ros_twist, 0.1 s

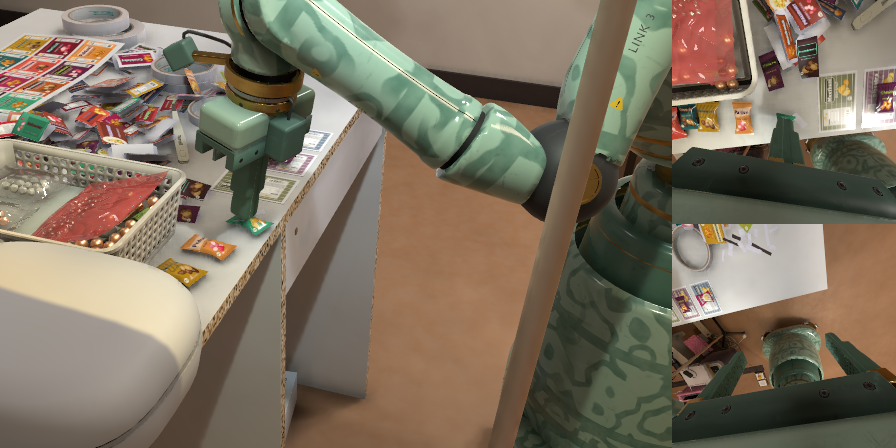R 405 -22 201, 0 0 -100, 0 -100 0, 110. L 481 383 25, 17 -5 -98, -33 -94 -1, 0. Camera 213 1022 429, 22 -82 -52, -96 -28 4

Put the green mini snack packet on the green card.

right_twist: {linear: {x: 0.000, y: 0.000, z: 0.000}, angular: {x: 0.00, y: 0.00, z: 0.00}}
right_gripper: {position: 0.110}
left_twist: {linear: {x: -0.024, y: 0.010, z: 0.027}, angular: {x: 0.00, y: 0.00, z: 0.00}}
left_gripper: {position: 0.016}
